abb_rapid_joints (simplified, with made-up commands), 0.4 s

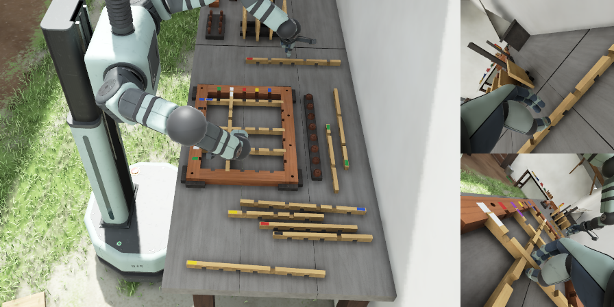R joints 124 42 17 119 -9 -21 -109, 386 -132 25, 2 19 -98, 1 98 19, 7, tips 12 30 104, 20 50 105, 6 50 105, -9 36 47. L joints 112 6 17 66 65 -24 49, 575 350 55, 0 2 -100, -1 -100 -2, 17, tips 12 -25 104, 20 -55 105, 6 -54 105, -8 -34 55. Torso joints 637. Base. Camera 397 -1126 1160, -2 65 -76, 100 4 1
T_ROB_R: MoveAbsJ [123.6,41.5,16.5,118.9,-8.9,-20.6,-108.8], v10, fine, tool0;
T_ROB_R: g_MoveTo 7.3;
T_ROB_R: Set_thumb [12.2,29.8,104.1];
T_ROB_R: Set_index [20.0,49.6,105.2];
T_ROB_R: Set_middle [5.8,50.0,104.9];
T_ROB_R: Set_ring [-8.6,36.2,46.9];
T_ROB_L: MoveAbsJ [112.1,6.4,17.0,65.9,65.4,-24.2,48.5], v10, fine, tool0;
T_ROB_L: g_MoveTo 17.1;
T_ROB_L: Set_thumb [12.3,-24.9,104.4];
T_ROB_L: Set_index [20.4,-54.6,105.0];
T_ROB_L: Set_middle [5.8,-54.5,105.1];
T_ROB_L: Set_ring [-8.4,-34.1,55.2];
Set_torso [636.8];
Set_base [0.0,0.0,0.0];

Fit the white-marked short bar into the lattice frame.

T_ROB_R: MoveAbsJ [122.4,41.3,16.6,118.2,-9.3,-20.5,-109.2], v20, fine, tool0;
T_ROB_R: g_MoveTo 0.0;
T_ROB_R: Set_thumb [14.2,49.5,96.0];
T_ROB_R: Set_index [17.9,39.5,101.1];
T_ROB_R: Set_middle [4.9,41.5,100.8];
T_ROB_R: Set_ring [-8.6,36.3,46.8];
T_ROB_L: MoveAbsJ [112.0,6.3,16.9,65.6,65.4,-24.3,48.4], v10, fine, tool0;
T_ROB_L: g_MoveTo 17.3;
T_ROB_L: Set_thumb [12.5,-24.6,104.4];
T_ROB_L: Set_middle [5.8,-54.7,104.4];
T_ROB_L: Set_ring [-8.5,-34.1,55.3];
Set_base [-0.1,0.0,0.0];
